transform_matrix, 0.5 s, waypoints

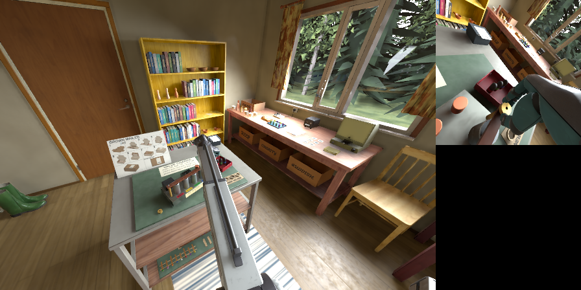R 723 -403 166, 0 0 -100, 20 -98 0, 19, tips 12 30 122, 23 63 123, 7 64 123, -8 29 64, -17 31 56. Base. Camera 24 113 798, 67 -54 -51, -63 -78 0
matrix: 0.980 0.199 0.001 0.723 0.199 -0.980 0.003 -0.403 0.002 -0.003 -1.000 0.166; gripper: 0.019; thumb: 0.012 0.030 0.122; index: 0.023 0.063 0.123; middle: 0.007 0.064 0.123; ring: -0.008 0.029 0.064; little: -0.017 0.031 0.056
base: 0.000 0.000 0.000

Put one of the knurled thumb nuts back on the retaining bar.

matrix: 0.985 0.172 -0.003 0.723 0.172 -0.985 0.000 -0.400 -0.003 0.000 -1.000 0.166; gripper: 0.026; thumb: 0.011 0.025 0.122; index: 0.023 0.068 0.123; middle: 0.006 0.069 0.122; ring: -0.007 0.029 0.064; little: -0.016 0.031 0.057
base: 0.000 0.000 0.001
